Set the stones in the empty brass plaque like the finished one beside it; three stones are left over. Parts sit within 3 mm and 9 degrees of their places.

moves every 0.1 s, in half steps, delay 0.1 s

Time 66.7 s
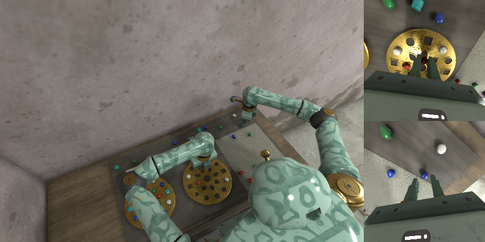C553 R569723410500600500536500593031e631668372 L509719346500600500591500541017e448663308

R499500499500500500500
hold
hold
L503510500501502501500
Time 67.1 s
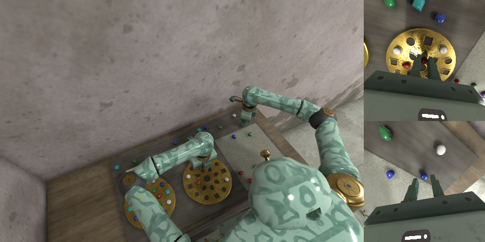C553 R569723410500600500536500593031e631668372 L509719346500600500591500541017e448663308

L504522499
R499510499 L503526497500502500500
R499520499 L501520499
R500524497 L500514500
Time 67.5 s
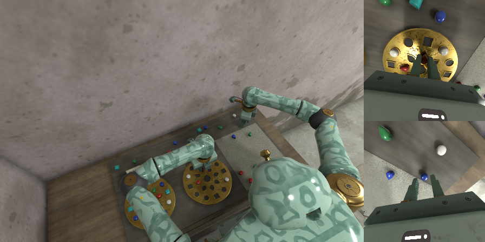C553 R569726410500600500536500593031e631669372 L510724346500600500592500540017e449666308

R501520499 L500508500
R501512499 L500506497
R500504500
hold
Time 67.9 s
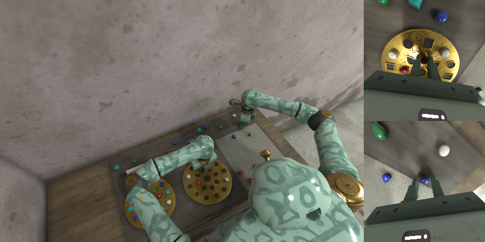C553 R569729410500600500536500593031e630671372 L510725346500600500592500540017e449667308

R500498500500500500469 L501500499500500500510
L501500499500500500509
hold
R500498497
